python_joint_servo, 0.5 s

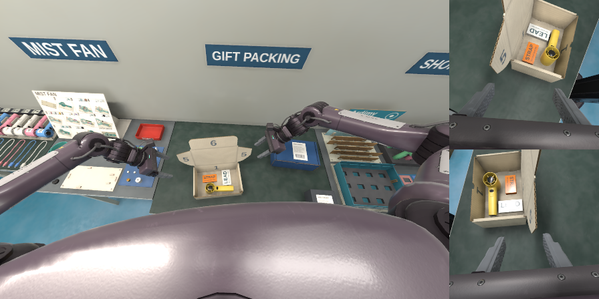R joints 66 62 -94 94 -49 17 31, 452 -204 1017, 0 56 -83, 100 0 0, 57. L joints 36 68 -60 103 -56 6 39, 410 220 1016, 4 -53 -84, -97 -23 10, 90. Torso joints 944. Base. Head -6 60. Camera 120 -6 1638, 49 -5 -87, -10 -99 0
right.servo_j([1.156, 1.079, -1.636, 1.641, -0.852, 0.294, 0.534])
right.gripper.move(0.057)
left.servo_j([0.623, 1.190, -1.041, 1.801, -0.983, 0.109, 0.680])
left.gripper.move(0.090)
torso.move(0.944)
base.move(0.000, 0.000, 0.000)
head.move(-0.100, 1.051)

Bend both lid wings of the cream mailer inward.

right.servo_j([1.157, 1.086, -1.635, 1.652, -0.851, 0.291, 0.536])
left.servo_j([0.858, 0.986, -1.143, 1.463, -1.200, 0.235, 0.372])
head.move(-0.099, 1.050)
